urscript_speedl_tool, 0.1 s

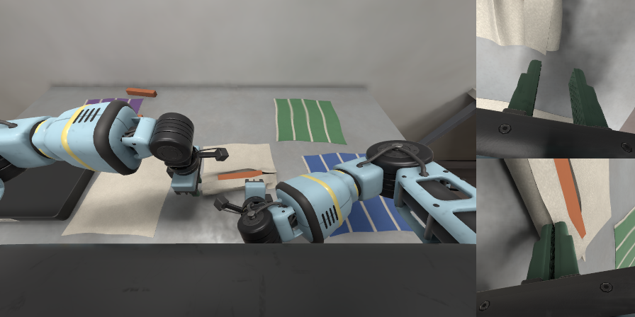R 41 475 225, 0 64 77, 0 -77 64, 2. L -120 438 208, 0 100 1, 0 1 -100, 31. Base. Head 0 55. Camera 1312, 0 82 57, 100 0 0

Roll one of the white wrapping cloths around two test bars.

speedl(in_tool([0.000, 0.011, 0.001, 0.11, 0.00, 0.01]), a=5) # right
rq_move(254) # right
speedl(in_tool([0.000, 0.000, 0.000, 0.00, 0.00, 0.00]), a=5) # left
rq_move(184) # left
set_base([0.000, 0.000, 0.00])
set_head([0.00, 0.00])
